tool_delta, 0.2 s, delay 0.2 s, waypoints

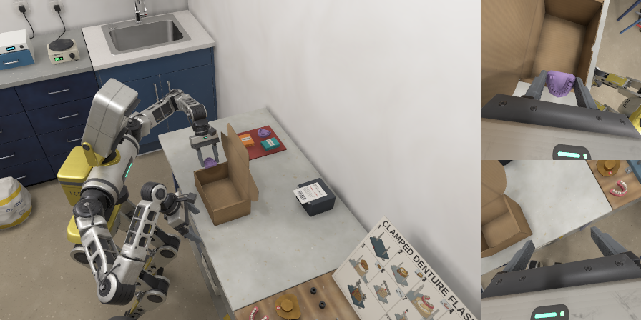R -155 1037 805, 53 85 8, 15 0 -99, 110. L -138 1107 1186, 20 86 -46, -91 -1 -41, 52. Base. Camera 1242, -1 68 73, 100 1 0

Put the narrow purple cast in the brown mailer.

R499501499500500500500 L546507528501501499492 B500500500
